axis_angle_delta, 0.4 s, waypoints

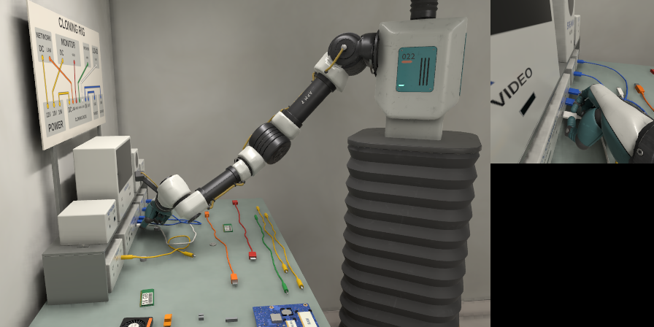R 277 -733 25, 24 -52 -82, -89 -46 3, 2, tips 17 34 107, 18 57 109, 7 45 63, -10 43 56, -22 42 51. Base. Camera 1148 85 470, -87 -45 -21, -46 89 0

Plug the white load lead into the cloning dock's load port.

position: 0.7 -0.9 0.3; rotation: -0.52 -0.86 0.00 0.5; gripper: 0.0; thumb: 0.5 2.5 -1.8; index: 0.6 -2.4 -1.9; middle: 0.0 0.0 0.0; ring: 0.0 0.0 0.0; little: 0.1 -0.1 0.0
base: 0.0 0.0 0.0
